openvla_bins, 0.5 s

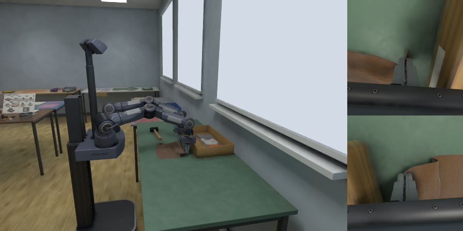R 98 272 1582, -9 97 23, -98 -4 -22, 2. L 48 211 1817, -9 97 23, 98 4 21, 2. Base. Camera 688, 0 -97 -25

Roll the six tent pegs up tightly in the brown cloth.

125 133 129 129 129 126 0 125 134 129 128 128 127 0 128 128 128
